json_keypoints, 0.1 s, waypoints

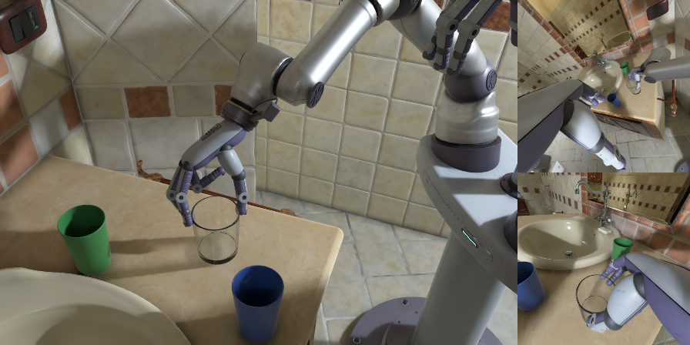R 676 74 981, 0 47 -88, 100 0 0, 72, tips 17 6 137, 27 97 138, 5 93 138, -11 28 71. L 347 183 1297, 0 0 -100, -99 -14 0, 106, tips 17 12 136, 28 -115 137, 6 -116 138, -18 -116 134. Camera 762 684 1592, -20 -73 -65, -97 25 1
{"right": {"points": [676.1, 17.6, 1087.2, 629.4, 74.0, 981.5, 721.7, 74.0, 981.1], "thumb": [16.9, 6.0, 136.8], "index": [26.7, 96.9, 137.9], "middle": [5.5, 92.7, 137.7], "ring": [-11.0, 28.0, 70.7]}, "left": {"points": [347.2, 183.1, 1417.3, 285.0, 174.5, 1297.3, 409.4, 191.6, 1297.3], "thumb": [16.5, 12.1, 135.8], "index": [28.4, -114.9, 137.3], "middle": [5.5, -115.6, 137.8], "ring": [-17.6, -116.0, 133.8]}}

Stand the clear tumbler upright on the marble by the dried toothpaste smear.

{"right": {"points": [676.2, 18.8, 1087.7, 622.6, 73.5, 981.3, 728.3, 73.8, 980.7], "thumb": [16.9, -2.5, 136.9], "index": [27.8, 105.7, 138.0], "middle": [5.5, 103.6, 137.7], "ring": [-11.0, 28.0, 77.7]}, "left": {"points": [347.2, 183.0, 1417.3, 285.0, 174.4, 1297.3, 409.4, 191.6, 1297.2]}}
